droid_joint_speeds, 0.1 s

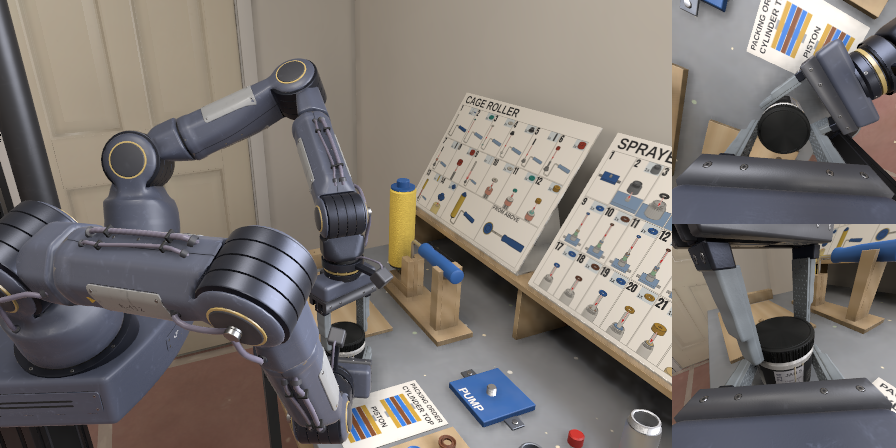R joints 23 76 7 98 74 51 6, 448 -13 836, 16 95 -25, 99 -17 0, 71. L joints 0 68 38 94 -68 60 -157, 448 -15 880, 0 -1 -100, -78 -62 1, 71. Torso joints 590. Base. Camera 441 -776 1424, 0 92 -40, 100 -1 -3

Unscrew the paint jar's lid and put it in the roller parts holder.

[0.00, 0.00, 0.00, 0.00, 0.00, 0.00, 0.00, 0.50, -0.11, -0.08, -0.17, 0.02, 0.13, -0.13, 1.12, 0.45, 0.000, 0.000, 0.000, 0.00]
